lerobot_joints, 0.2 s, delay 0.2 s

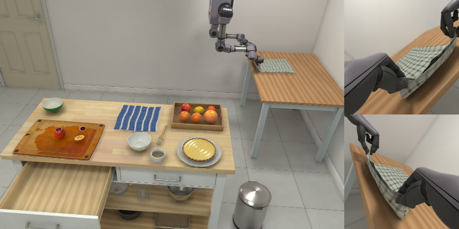R joints -6 -9 97 37 -52 -55, 457 -89 82, 24 27 -93, 74 57 36, 0, tips 15 35 126, 21 50 125, 5 50 126, -12 43 56, -28 40 51. L joints -13 -6 102 29 -37 -37, 451 161 83, 33 -20 -92, -88 29 -38, 0, tips 15 -37 125, 21 -51 126, 5 -51 126, -12 -42 57, -28 -39 51. Torso joints 574. Base. Camera -359 -2943 1452, -2 81 -58, 100 4 2
{"right_j1.pos": -6.3, "right_j2.pos": -9.3, "right_j3.pos": 97.5, "right_j4.pos": 37.3, "right_j5.pos": -51.9, "right_j6.pos": -55.0, "right_grip.pos": 0, "right_thumb_x.pos": 15.1, "right_thumb_y.pos": 35.2, "right_thumb_z.pos": 125.6, "right_index_x.pos": 20.6, "right_index_y.pos": 50.0, "right_index_z.pos": 125.5, "right_middle_x.pos": 5.0, "right_middle_y.pos": 50.5, "right_middle_z.pos": 126.1, "right_ring_x.pos": -11.8, "right_ring_y.pos": 43.1, "right_ring_z.pos": 55.7, "right_little_x.pos": -27.7, "right_little_y.pos": 40.0, "right_little_z.pos": 50.8, "left_j1.pos": -12.7, "left_j2.pos": -5.7, "left_j3.pos": 101.5, "left_j4.pos": 29.5, "left_j5.pos": -37.1, "left_j6.pos": -36.6, "left_grip.pos": 0, "left_thumb_x.pos": 15.0, "left_thumb_y.pos": -36.9, "left_thumb_z.pos": 125.2, "left_index_x.pos": 20.8, "left_index_y.pos": -51.4, "left_index_z.pos": 126.0, "left_middle_x.pos": 5.0, "left_middle_y.pos": -50.6, "left_middle_z.pos": 126.1, "left_ring_x.pos": -11.7, "left_ring_y.pos": -41.8, "left_ring_z.pos": 56.5, "left_little_x.pos": -27.6, "left_little_y.pos": -39.4, "left_little_z.pos": 51.2, "t1.pos": 574.0, "forward.pos": 0.0, "left.pos": 0.0, "turn_left.pos": 0.0}

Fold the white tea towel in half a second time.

{"right_j1.pos": 6.2, "right_j2.pos": -9.1, "right_j3.pos": 92.6, "right_j4.pos": 29.8, "right_j5.pos": -71.0, "right_j6.pos": -43.2, "right_grip.pos": 0, "right_thumb_x.pos": 18.0, "right_thumb_y.pos": 62.5, "right_thumb_z.pos": 115.3, "right_index_x.pos": 19.7, "right_index_y.pos": 36.3, "right_index_z.pos": 119.8, "right_middle_x.pos": 5.0, "right_middle_y.pos": 38.3, "right_middle_z.pos": 119.1, "right_ring_x.pos": -11.6, "right_ring_y.pos": 43.3, "right_ring_z.pos": 55.6, "right_little_x.pos": -27.3, "right_little_y.pos": 39.5, "right_little_z.pos": 51.2, "left_j1.pos": -3.5, "left_j2.pos": -7.2, "left_j3.pos": 101.2, "left_j4.pos": 15.9, "left_j5.pos": -54.6, "left_j6.pos": -19.7, "left_grip.pos": 0, "left_thumb_x.pos": 18.0, "left_thumb_y.pos": -62.1, "left_thumb_z.pos": 115.4, "left_index_x.pos": 19.8, "left_index_y.pos": -36.8, "left_index_z.pos": 119.9, "left_middle_x.pos": 5.0, "left_middle_y.pos": -38.4, "left_middle_z.pos": 119.4, "left_ring_x.pos": -11.6, "left_ring_y.pos": -42.4, "left_ring_z.pos": 55.8, "left_little_x.pos": -27.3, "left_little_y.pos": -39.2, "left_little_z.pos": 51.4, "t1.pos": 574.0, "forward.pos": 0.0, "left.pos": -0.2, "turn_left.pos": 0.0}
